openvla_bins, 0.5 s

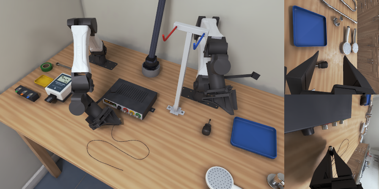R -102 120 883, 66 72 22, 61 -34 -72, 10. L 347 57 777, 20 98 9, -54 18 -82, 75. Camera 752, 0 -69 -73

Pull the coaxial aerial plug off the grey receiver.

148 96 77 130 142 114 18 128 128 128 128 128 128 255
